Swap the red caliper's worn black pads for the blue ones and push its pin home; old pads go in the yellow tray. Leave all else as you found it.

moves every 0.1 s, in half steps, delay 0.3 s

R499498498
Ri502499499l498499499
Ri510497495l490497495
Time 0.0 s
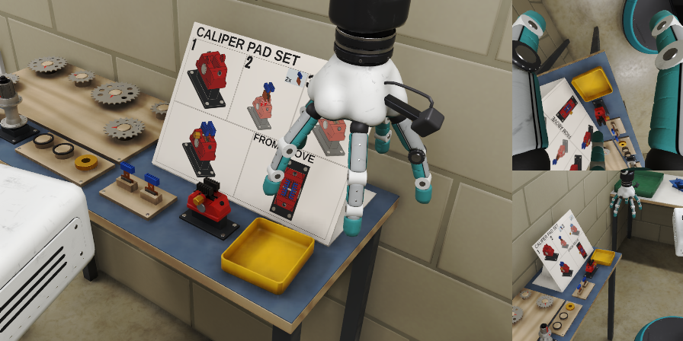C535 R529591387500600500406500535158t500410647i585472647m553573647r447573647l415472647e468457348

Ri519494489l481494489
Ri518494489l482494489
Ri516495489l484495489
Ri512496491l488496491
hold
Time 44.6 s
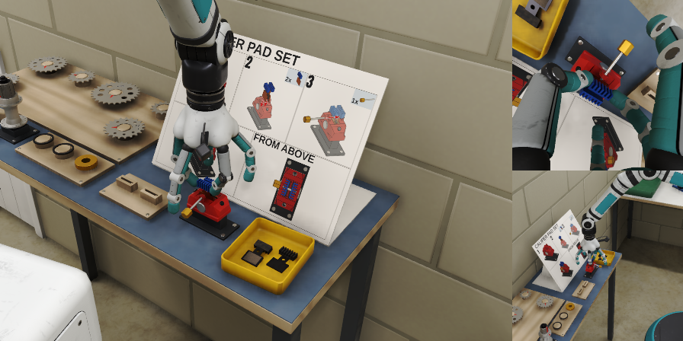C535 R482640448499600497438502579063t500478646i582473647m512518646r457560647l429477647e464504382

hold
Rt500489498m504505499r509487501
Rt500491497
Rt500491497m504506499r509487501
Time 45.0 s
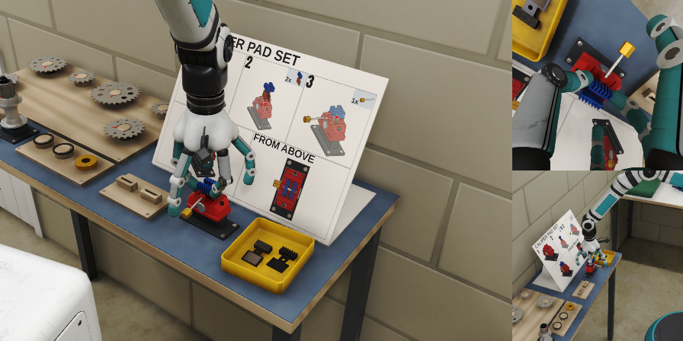C535 R482641449500600497438502579063t500478646i582473647m512518646r457560647l429477647e464505382

Rt500490500m505507500r509487499
Rt500494502m506508501r508488498
Rt500497503m505506502r506492499
hold
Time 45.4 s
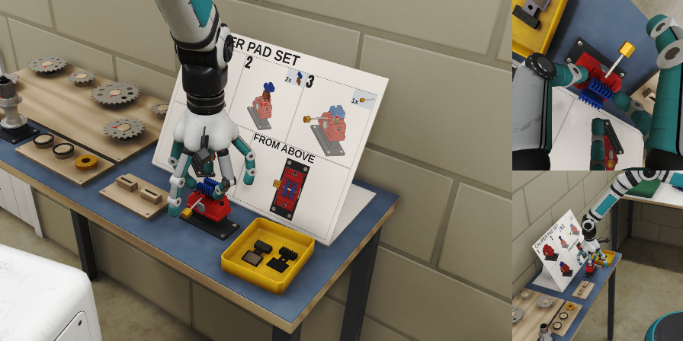C535 R482641449500600497438502579063t500466644i582473647m517524645r468545648l429477647e464505382

hold
hold
hold
R501480498502496499500t500501500i526492486m499498500r501498500l478493495
R499464496502492499500t500505500i531490482m497495500r503495500l458486482
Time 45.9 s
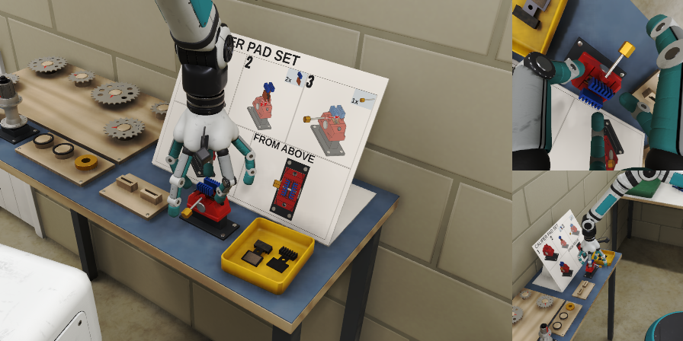C535 R482641449500600497438502579063t500463646i582473647m522530647r473537647l429477647e464505382

R492466483505482497500t500508500m495493500r505493500
R486480471508474494500t500510500m493491500r506491500
R481492467511470493500t500511500m493491500r507491500
R480498469511468493500t500510500m496495500r507491500
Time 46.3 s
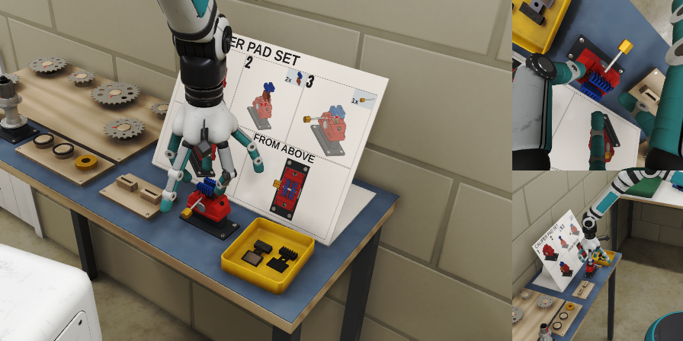C535 R482636448501600499433501574054t500468647i610464632m519526647r476533647l395466635e463499380

R482500470509468492500t500505500m497495500r507490500
R482500468509470492500t500504500m498497500r507490500
R481502467509470492500t500507497i499500501m495493497r504495497l501501501
R482506470507470490500t500501500i500500499m499498499r501499499l499500500
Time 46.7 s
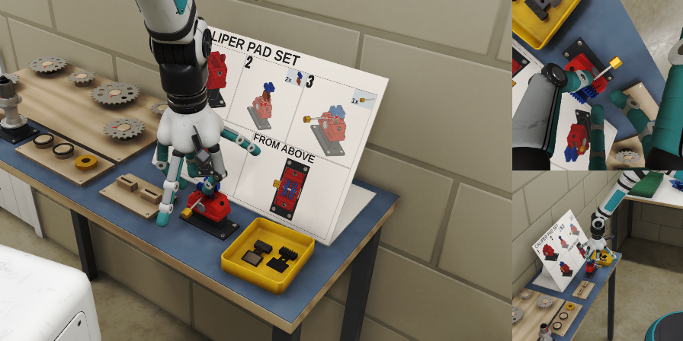C535 R477635441507599508416501554030t500479647i613463629m513518647r485521647l388463629e459492377

R487516475507470490500r502498500
R491526481507472492500
R497532491504482493500i502499498
R501532498501492496500i502499498
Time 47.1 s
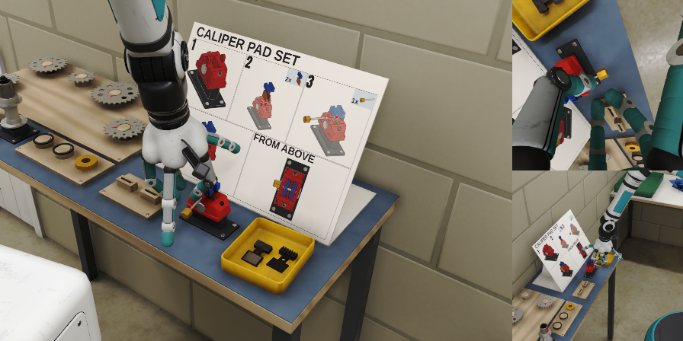C535 R474637436511598515407504537022t500482646i611464631m511514646r487517646l387463629e457488375

R504530501501496498500
R504526499i504499496
R502514501502500501500
hold
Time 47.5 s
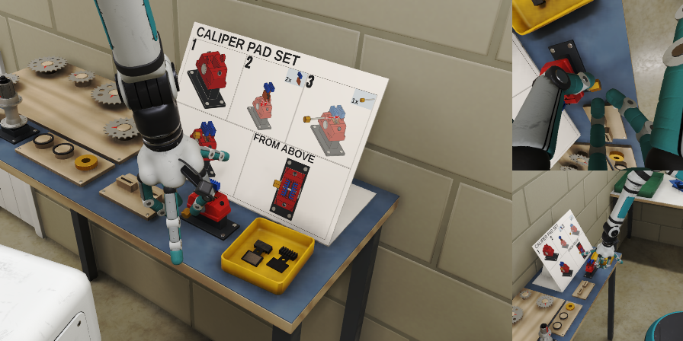C535 R474645435512598517404507528022t500481647i610464632m511515646r489515647l387463629e457493378

hold
hold
hold
Rt500502500i503499497m499500501r501498500
Rt500505500m497497501r503496500
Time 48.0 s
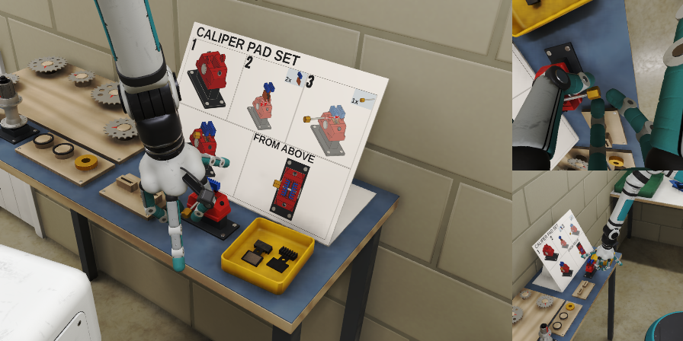C535 R474647436512598518404507528022t500481647i610464632m511515646r489515647l387463629e457494379

Rr503496500
Rt500505500i502499498m497495500r503495500
Rt500505500m496495499r503495500
Rt500501500m496495500r501499500
Rm496495500
Rt500506496m497496497r504494496l501500501
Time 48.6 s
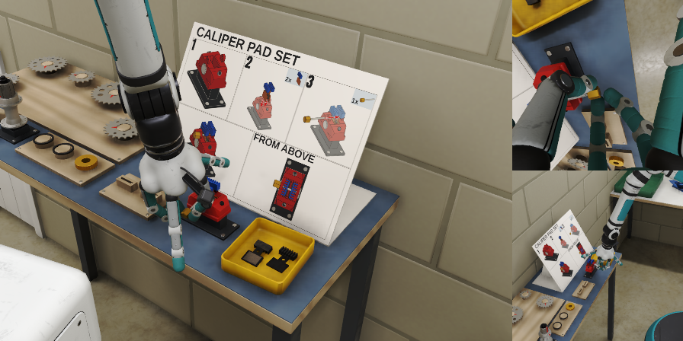C535 R474647436512598518404507528012t500486647i611464631m508511647r492511647l387463629e457494379

Rt500517490i499500501m493490491r510486491l504501503
Rt500522486i495502504m489487487r513482487l506502505
R503498497t500520488i493503506l506502505
R503494497493502504500i494502505m490490491l506502505
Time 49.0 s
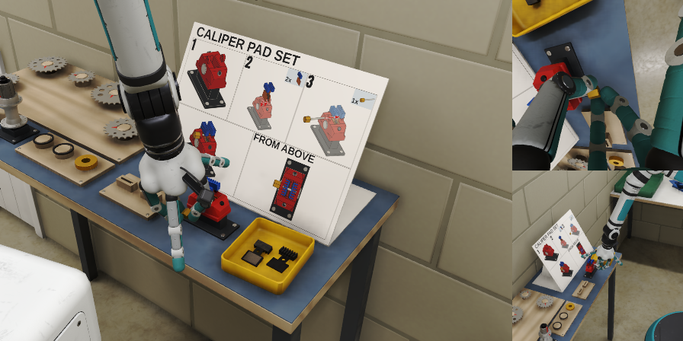C535 R474647436512598518404507528009t500487647i611464631m506508647r492511647l387463629e457494379

R502490499485502510500i494502505r512482487l506502505
R501488502481502513500i494502504l506502505
R501488502481502515500l506502504
R500492500486502511500m489490491l506502504
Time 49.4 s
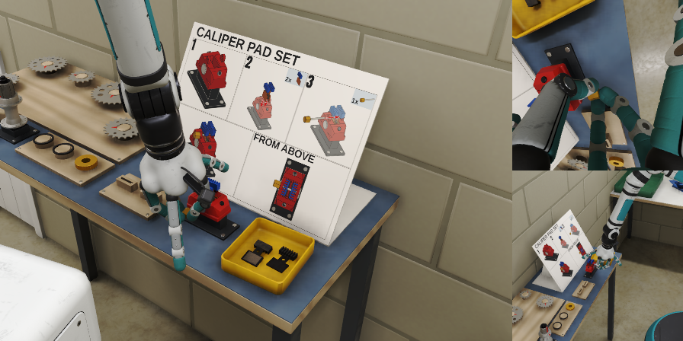C535 R474646436511598514404506529006t500489646i605466636m506506645r493511647l395466635e458495379

Ri495501503l506502504
Ri494502503m489491491r512481486l506502503
hold
hold
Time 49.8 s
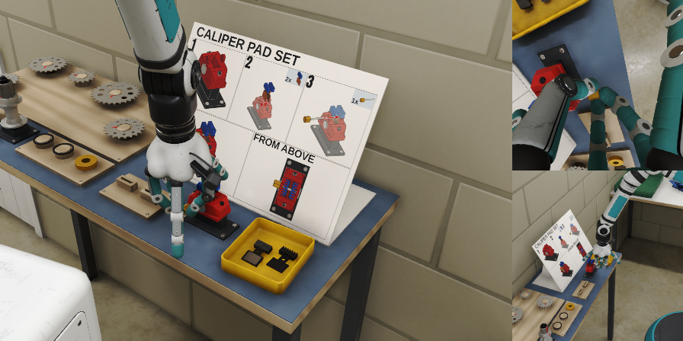C535 R474644436502600503404501530006t500489646i599468640m506506645r493511647l402468641e459496380

R506498502i496501502l504501502
R508498507
R512498510
R511498512
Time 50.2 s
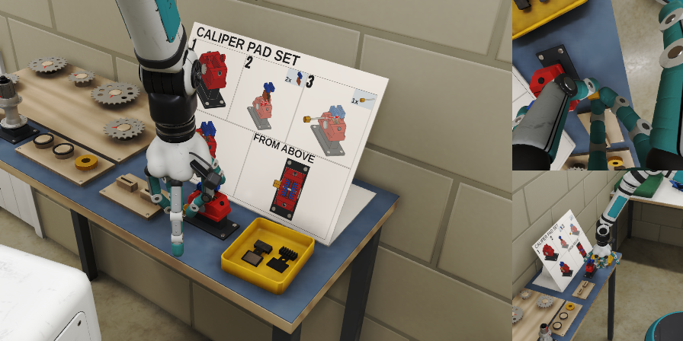C535 R474644436502600503404501530006t500489646i593470643m506507645r492511647l407470643e459496380

R511496512t500520486m487489489r513478484
R513496514t500522484m485487487r513476482
R513498514t500524482m484485485r515474479
R512498516
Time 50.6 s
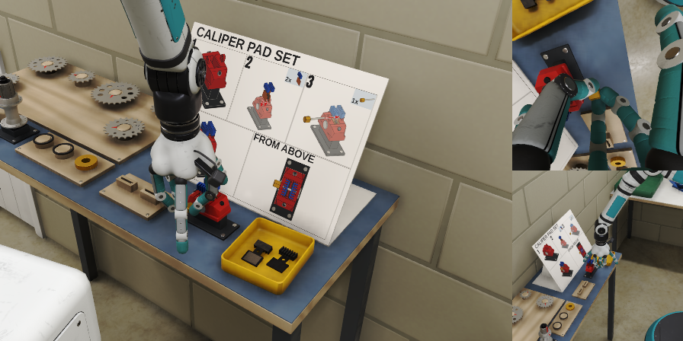C535 R475644438502600503404501529006t500490646i590471645m506507646r493511647l410471645e460498380

R515496519m483486485
R516494524t500523483m482486485
R515496519
R513496519
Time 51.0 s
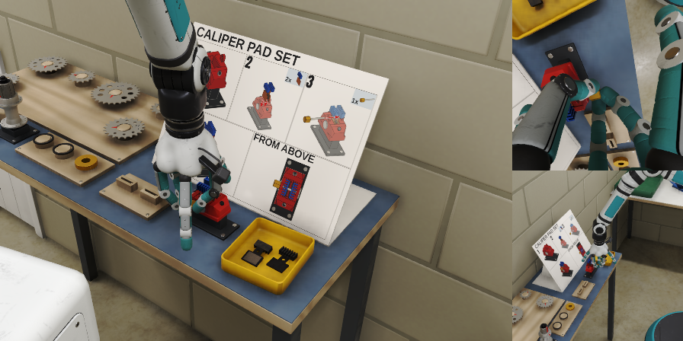C535 R477645440502600502404501529006t500490645i590471645m506507646r494511647l410471645e461500381

R511496514
hold
R505496506
R501496502
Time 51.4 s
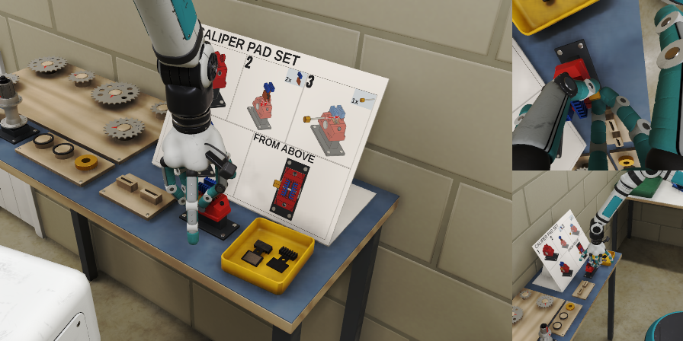C535 R479645442502600502404501529006t500490645i590471645m506507646r494512647l410471645e462501381

R500496500t500523484m482487485r514473478
R499496498
R499496496
hold
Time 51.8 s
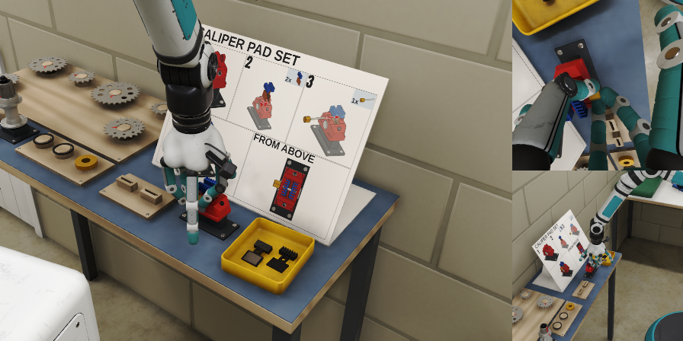C535 R479645442502600502404501530005t500490645i590471645m506507645r493511647l410471645e462501381

hold
hold
Rm483488486r516473477
hold
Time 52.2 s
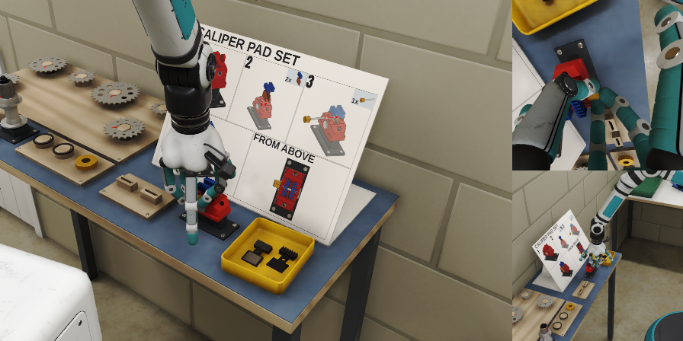C535 R478644442502600503404501529005t500490646i590471645m505507645r492511647l410471645e462500381

R501496496
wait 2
Rt500515491m491492493r511482488
Rt500503499m498499499r502497498
Rt500499500m500501500r500501500
hold
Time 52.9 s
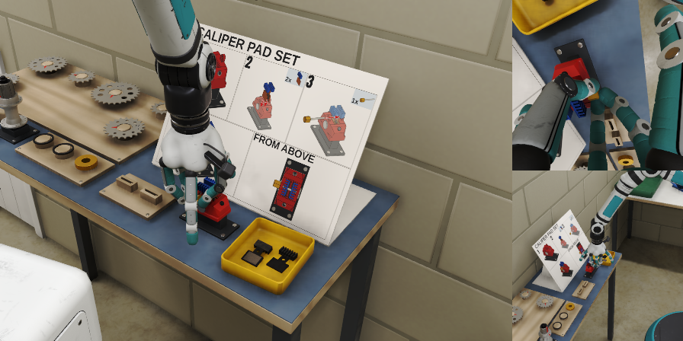C535 R478644442502600503404501529005t500490646i590471645m505507645r492511648l410471645e461500381

Rt500500499m500501499r500500499
Rt500499499r500500499
Rt500496499m502504500r498502499
R501498498t500493500i510497494m504506501r497504499l490497494
Rt500495501i513496492m504506501r498503499l487496492
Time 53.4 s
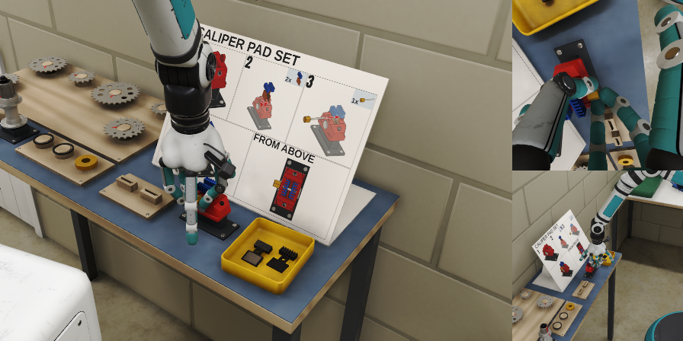C535 R478644442502600503404501530010t500487646i590471645m506508645r491513648l410471645e461500381

Ri515495490m503504501l487496492
R497492495i512496492r500500499l488496492
R494478486i509497493m501501501r500499500l490497493
R489456480i507498494l492497493
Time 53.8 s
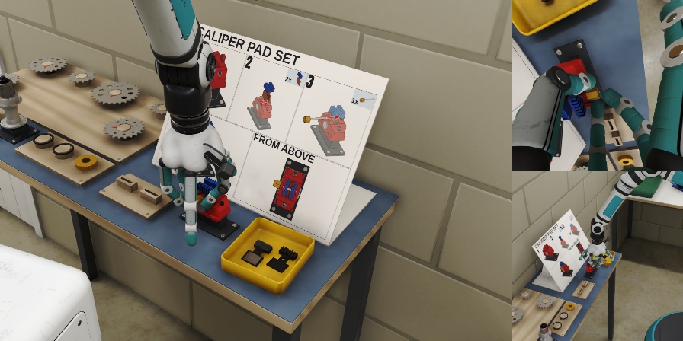C535 R478644442502600503404501530020t500481646i599468639m509513646r488516647l401468640e461500381

R487434481m501501500l495498496
R487416488i503499497
R490408491l497499497
R493414489
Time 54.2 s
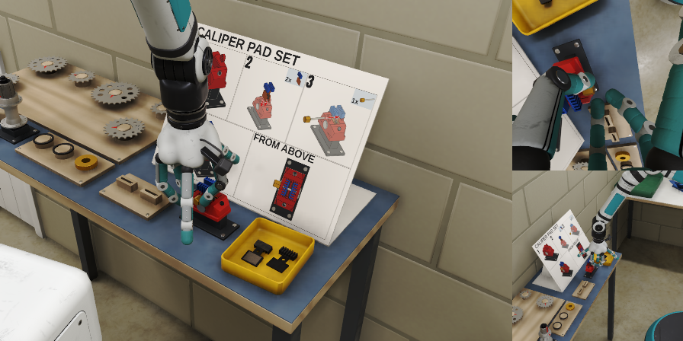C535 R476638440502600503404501530022t500481647i610464631m511515647r488515647l390464632e460492377

R492430491l499500499
R495452494
R499476496
hold
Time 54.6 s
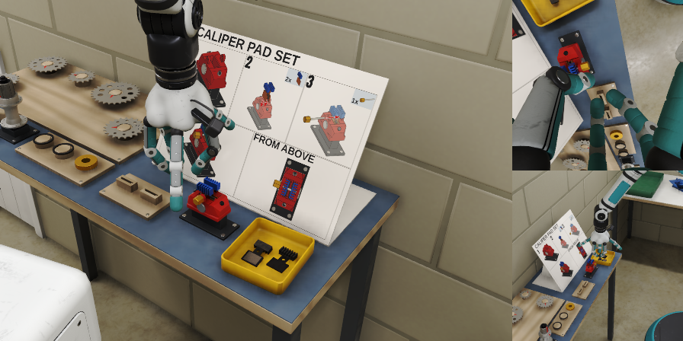C535 R474620438503600504404501530022t500481647i612463629m511515646r488515647l387463629e457480369

hold
R501498498
hold
hold
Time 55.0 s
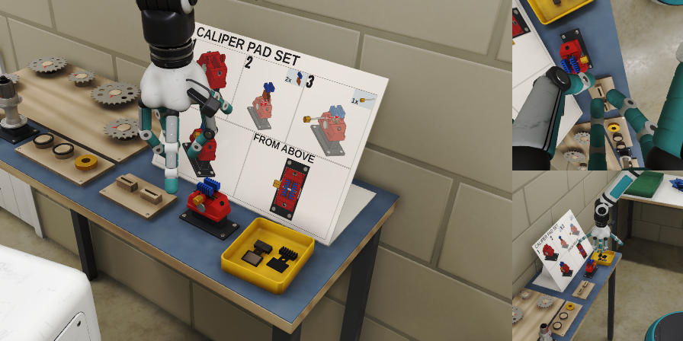C535 R474616437502600503404501530022t500481647i612463629m511515646r488515647l387463629e456478368

hold
hold
hold
hold
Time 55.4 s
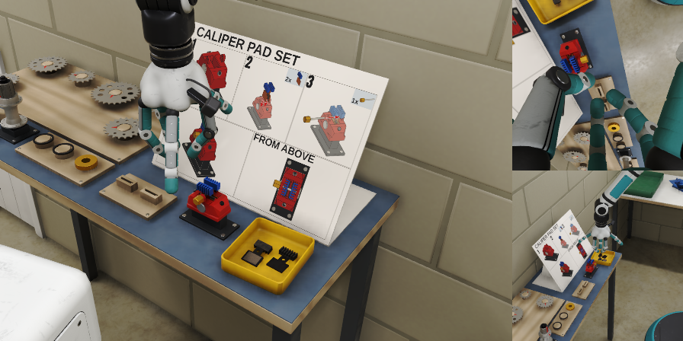C535 R473615438502600503404501530022t500481647i612463629m511515646r488515647l387463629e456478368

hold
hold
hold
hold
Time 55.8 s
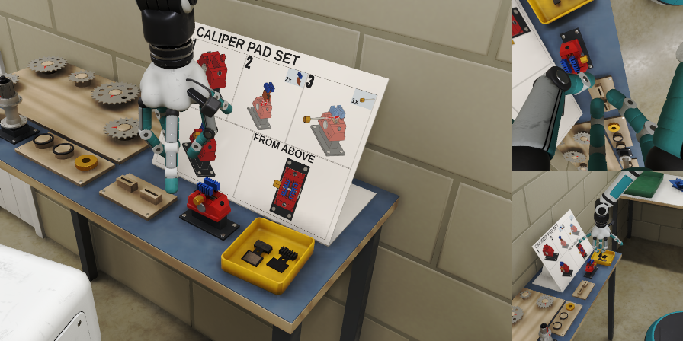C535 R473615438502600503404501530022t500481647i612463629m511515646r488515647l387463629e456478368

done
